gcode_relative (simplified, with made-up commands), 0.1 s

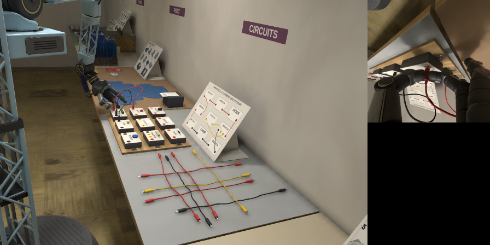R 604 171 62, 24 -64 -73, 91 41 -6, 4, tips 0 -18 159, 30 94 177, 0 9 160, -30 93 177. Base. Camera -431 -1201 712, 72 58 -39, 65 -75 8

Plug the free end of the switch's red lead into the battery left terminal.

G91 G1 X0.1 Y-0.1 Z-1.2 A0.0 B0.0 C0.0 S0.0
M100 (thumb) 0.0 1.9 -1.4
M100 (middle) 0.0 -2.1 -1.7
M100 (ring) 0.0 1.0 -0.5
